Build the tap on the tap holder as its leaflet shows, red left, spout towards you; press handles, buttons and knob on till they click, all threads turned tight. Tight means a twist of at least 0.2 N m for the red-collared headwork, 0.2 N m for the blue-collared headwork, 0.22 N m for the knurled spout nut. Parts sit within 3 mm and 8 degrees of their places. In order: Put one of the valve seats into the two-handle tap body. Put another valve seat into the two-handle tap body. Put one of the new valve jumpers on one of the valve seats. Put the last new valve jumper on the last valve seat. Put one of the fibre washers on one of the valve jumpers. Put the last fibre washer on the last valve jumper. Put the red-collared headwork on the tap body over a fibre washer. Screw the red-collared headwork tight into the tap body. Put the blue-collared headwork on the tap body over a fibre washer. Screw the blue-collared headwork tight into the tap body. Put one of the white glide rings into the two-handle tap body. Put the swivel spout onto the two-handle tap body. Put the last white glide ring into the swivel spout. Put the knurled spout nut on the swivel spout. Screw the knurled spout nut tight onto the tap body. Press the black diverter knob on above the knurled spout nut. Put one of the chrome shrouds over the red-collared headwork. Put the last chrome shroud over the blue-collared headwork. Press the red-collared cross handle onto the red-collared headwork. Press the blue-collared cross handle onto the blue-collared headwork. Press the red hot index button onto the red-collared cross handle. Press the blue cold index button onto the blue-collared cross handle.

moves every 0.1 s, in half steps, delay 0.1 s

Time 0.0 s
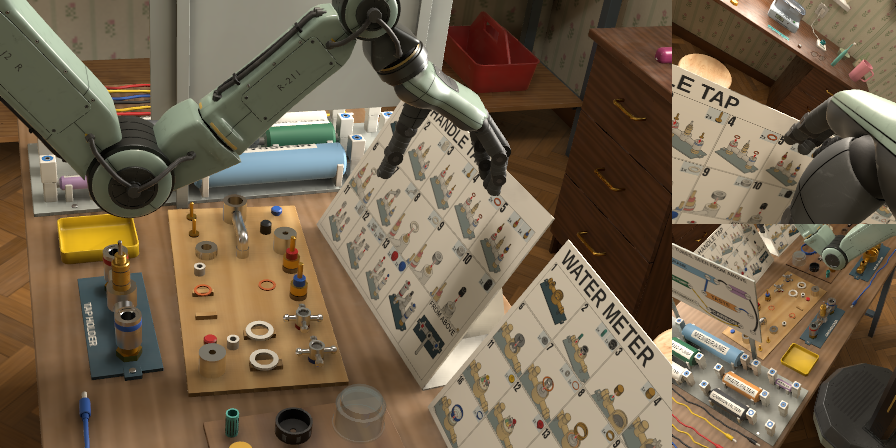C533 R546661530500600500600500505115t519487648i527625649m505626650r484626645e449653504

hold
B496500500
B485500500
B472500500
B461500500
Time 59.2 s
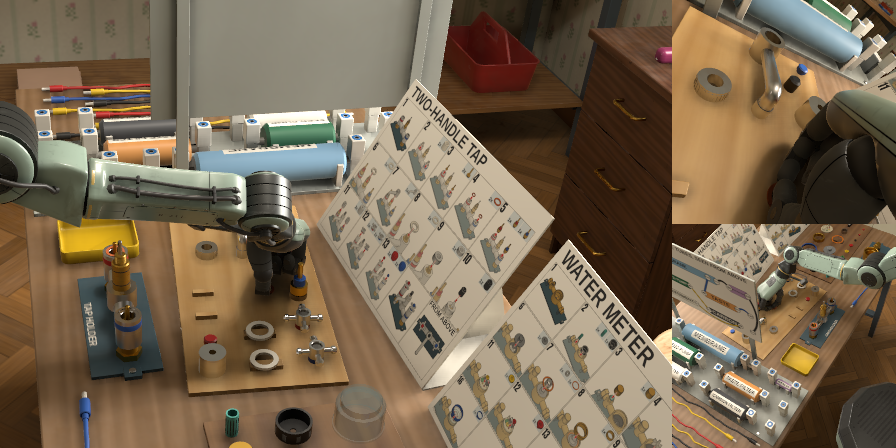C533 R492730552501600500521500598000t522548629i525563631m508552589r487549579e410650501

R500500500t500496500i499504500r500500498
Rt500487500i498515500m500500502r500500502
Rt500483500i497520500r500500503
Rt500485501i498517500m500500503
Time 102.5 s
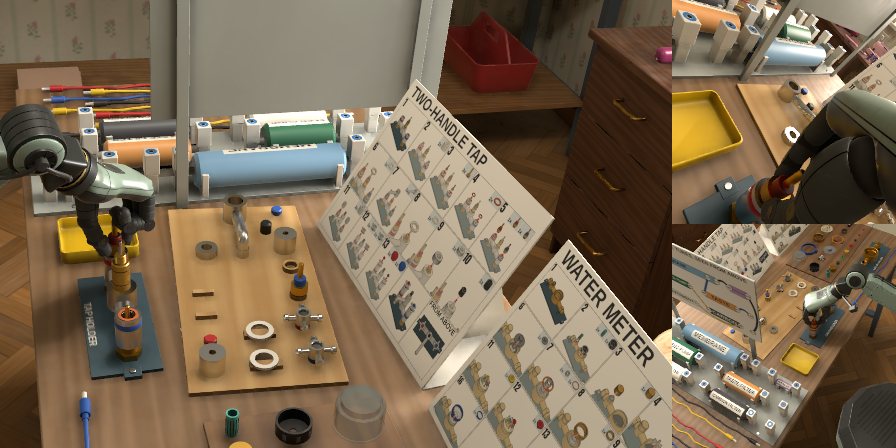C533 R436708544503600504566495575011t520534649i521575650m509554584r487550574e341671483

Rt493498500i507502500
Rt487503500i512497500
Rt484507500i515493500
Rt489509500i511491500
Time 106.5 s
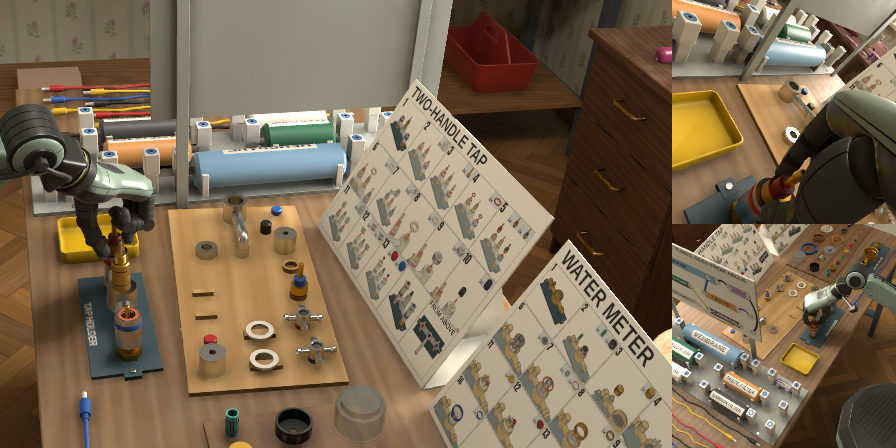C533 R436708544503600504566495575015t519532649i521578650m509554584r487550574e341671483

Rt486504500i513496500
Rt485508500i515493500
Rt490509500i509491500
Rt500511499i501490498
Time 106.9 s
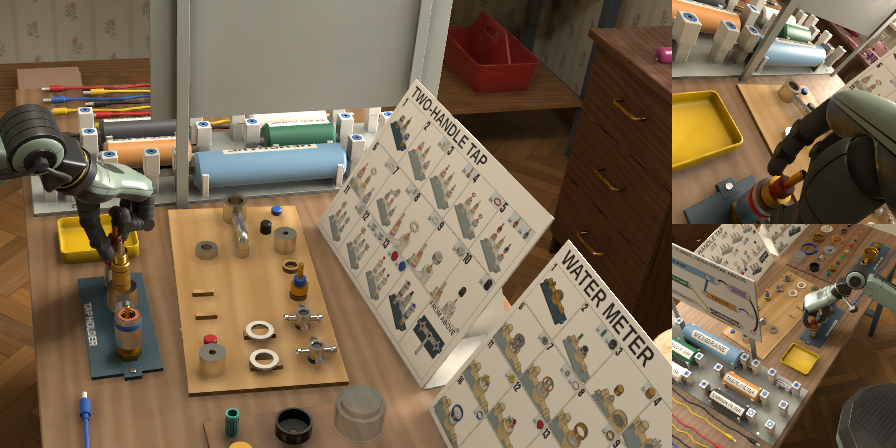C533 R436708544503600504566495575009t504536649i536574650m508554584r487550574e341671483

Rt509514498i494486496
Rt513515497i492485495
Rt514509499i494489497
Ri494489496
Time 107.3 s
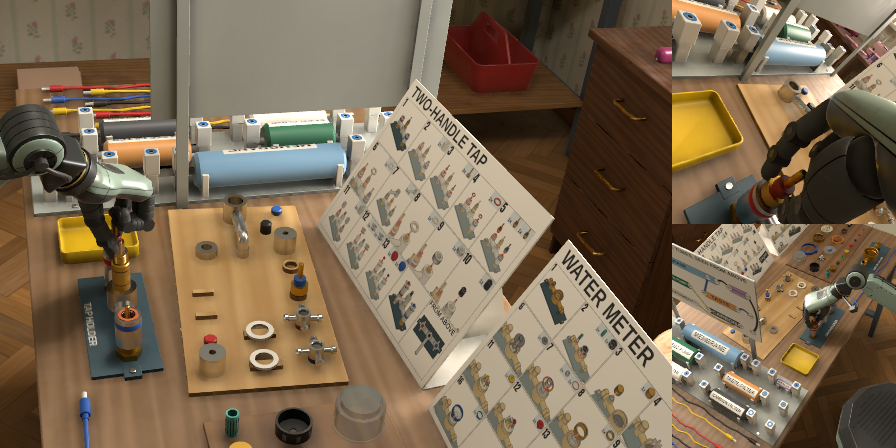C533 R436708544503600504566495575000t505543648i535568650m508554584r487550574e341671483

Rt514509498i494489495
Rt514511497i493489495
Rt515512496i493489494
Rt516513496i494488495
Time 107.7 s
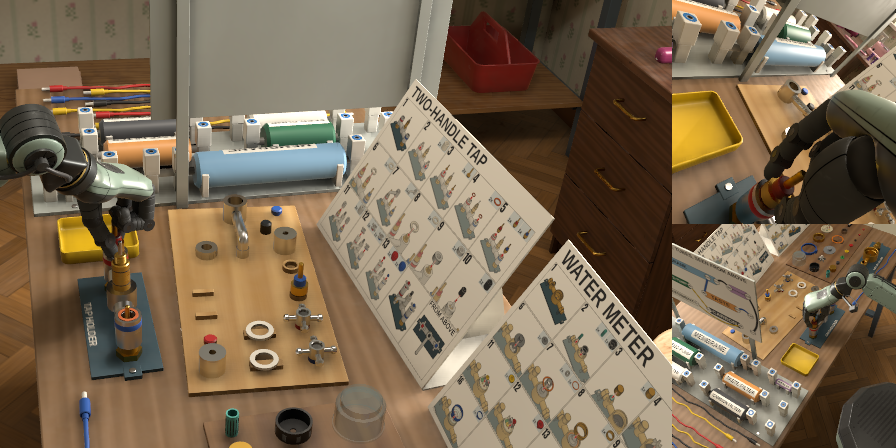C533 R436708544503600504566495575005t508539648i531571650m508554584r487550574e341671483

Ri495487494
Rt514516495i496485495
Rt512517495
Rt505499500i497501500
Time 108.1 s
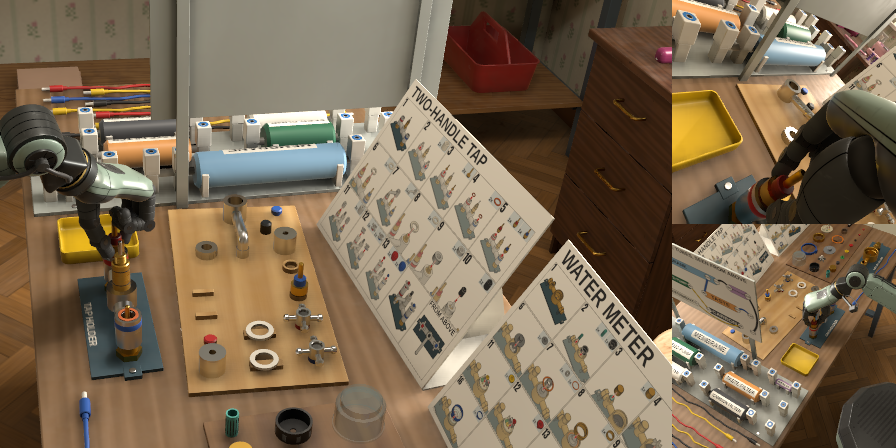C533 R436708544503600504566495575010t515536649i524574650m508554584r487550574e341671483

Rt502496500i499504500
Rt500496499i501504499
Rt496498499i506502499
Rt489502500i512498500
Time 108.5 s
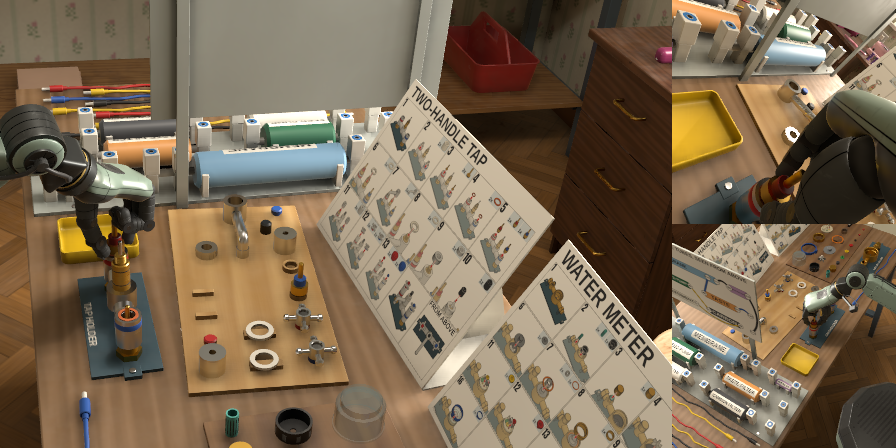C533 R436708544503600504566495575015t519532648i522578650m509554584r487550574e341671483

Rt484507500i515494500
Rt486509500i512492500
Rt495510499i504491499
Rt506513499i496488498
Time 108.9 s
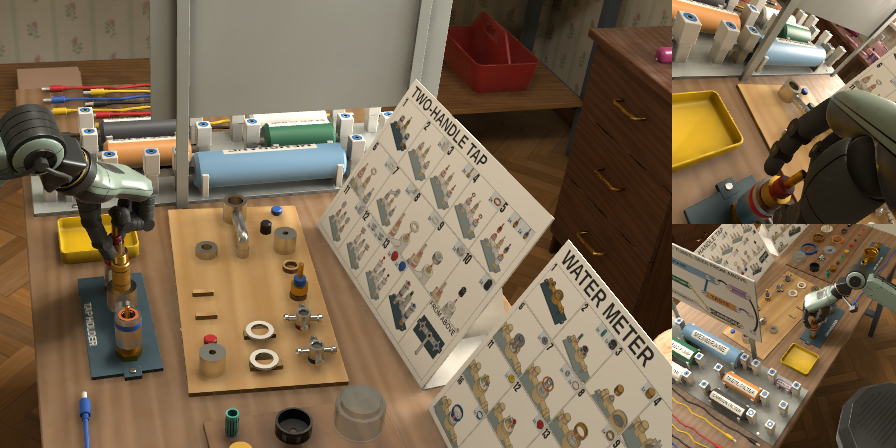C533 R436708544503600504566495575008t504537648i537573650m508554584r487550574e341671483

Rt512515498i492484496
Rt514510500i493488497
Rt514509499i494489496
R500502500t514510498i494489495
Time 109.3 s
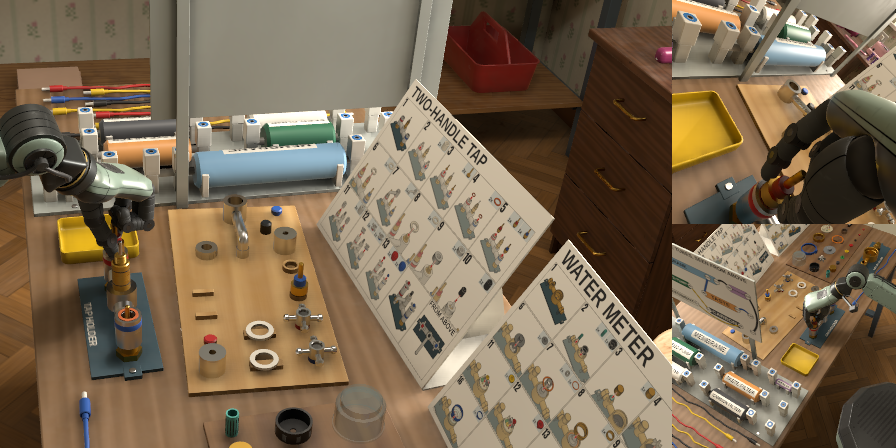C533 R436708544503600504566495575000t505542648i535568650m508554584r487550574e341671483

Rt514511497i494489495
Ri493488494
Rt514513496i493488494
Rt514514495i494487494
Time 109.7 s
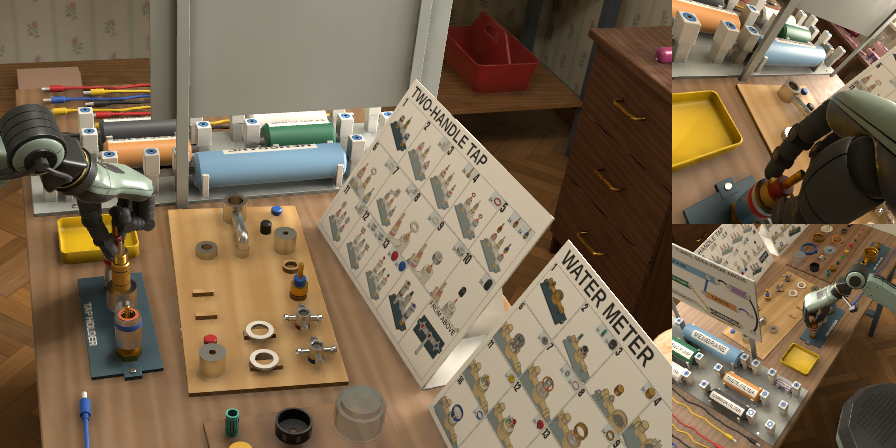C533 R436708544503600504566495575005t510538649i531571650m508554584r487550574e341671483

Ri496486494
Rt511516495i497485495
Rt504499500i497501500
Rt502497499i499504500
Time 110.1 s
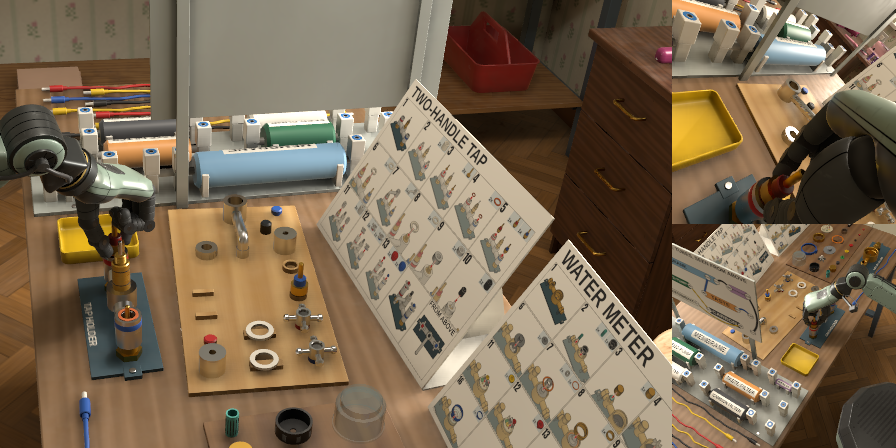C533 R436708544503600504566495575009t518536649i522574650m508554584r487550574e341671483

Rt500495500i500505500
R499500502t497497500i503503500
Rt491500500i509500500
Rt485505500i514495500
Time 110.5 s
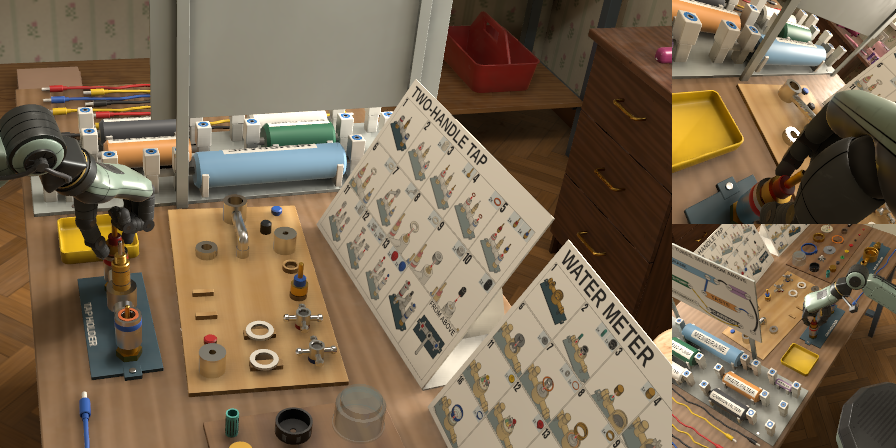C533 R436708544503600504566495575016t519532648i522579650m509554584r487550574e341671483

Rt485509500i514492500
Rt492509499i508491499
Rt502512499i499489498
Rt510514498i493486496
